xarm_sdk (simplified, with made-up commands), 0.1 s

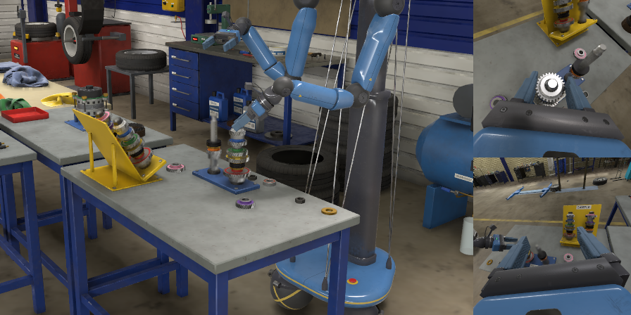R 460 -356 494, 91 28 -31, 30 -95 0, 94. L 604 -35 246, 51 -54 -67, -73 -69 0, 55. Base. Camera 2038 1685 815, -61 -73 -30, -77 64 1
right.set_servo_cartesian([459.9, -356.4, 493.9, -179.9, -71.8, 17.2])
right.set_gripper_position(850)
left.set_servo_cartesian([603.8, -35.4, 246.2, 179.8, -47.9, -46.4])
left.set_gripper_position(501)
base.move(0.0, 0.0, 0.0)

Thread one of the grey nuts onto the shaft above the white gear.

right.set_servo_cartesian([459.7, -356.3, 494.1, -179.9, -71.9, 17.3])
left.set_servo_cartesian([601.0, -33.2, 248.5, 179.8, -47.9, -46.4])
base.move(0.1, 0.0, 0.0)
